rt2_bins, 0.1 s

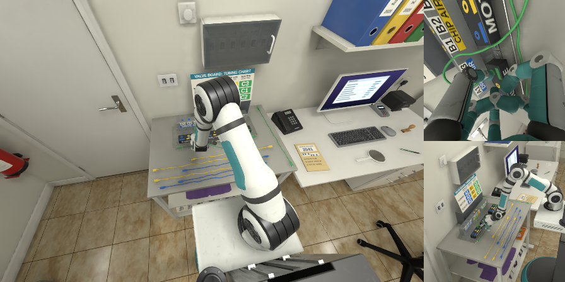R 648 142 917, 73 1 -68, -20 96 -21, 27, tips 0 -17 146, 26 -8 108, 16 21 108, -12 17 146, 20 7 93. Base. Camera 15 174 1732, 58 -12 -81, -20 -98 0

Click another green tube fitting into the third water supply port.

0 121 122 131 125 138 137 212 128 128 128 128 128 128 128 128 128 128 128 128 128 128 128 128 128 128
